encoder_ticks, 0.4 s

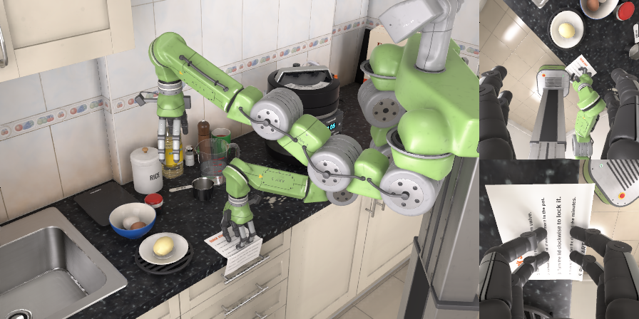R joints -3 -16 54 66 133 130 0, 471 -182 925, 0 0 -100, -71 70 0, 28, tips 18 -22 146, 18 22 147, -18 22 147, -18 -22 146. L joints -26 88 20 7 115 153 -129, 633 -66 1337, 0 0 -100, 0 -100 0, 126, tips 18 74 147, 18 -74 147, -18 -74 147, -18 74 147. Torso joints 830. Camera 389 1146 2022, 5 -86 -51, -100 -6 1
2019,1861,2657,2803,3561,3523,2050,28,18,-22,146,18,22,147,-18,22,147,-18,-22,146,1757,3050,2270,2129,3361,3791,580,126,18,74,147,18,-74,147,-18,-74,147,-18,74,147,830

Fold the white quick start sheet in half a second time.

1966,1813,2632,2880,3541,3439,2142,38,18,-26,146,18,27,146,-18,27,146,-18,-27,146,1757,3052,2268,2130,3362,3791,581,126,18,74,147,18,-74,147,-18,-74,147,-18,74,147,829
